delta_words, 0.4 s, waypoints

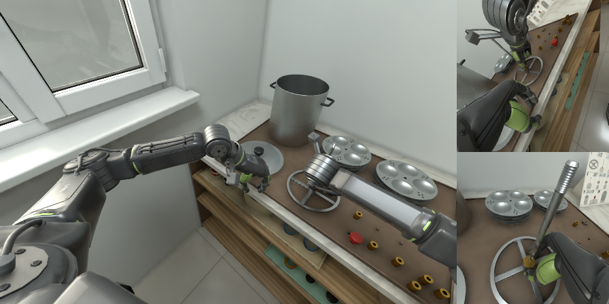R 301 526 405, -12 91 40, 99 10 7, 29, tips 14 25 124, 23 68 125, 6 69 125, -10 40 59, -22 40 53. L 78 491 361, 0 100 0, -98 0 -20, 24, tips 15 -27 124, 24 -66 125, 6 -66 125, -10 -40 66, -21 -39 60. Base. Camera 1438, 0 68 73, 100 0 0

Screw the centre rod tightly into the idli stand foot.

R down 1 away 1 ccw 23 open 1t500499500i500500500m500501500r500500503l500500502 L right 0 tipaway 0 open 1t500500500i500500500m501500500r500500500l500500500 B500500500
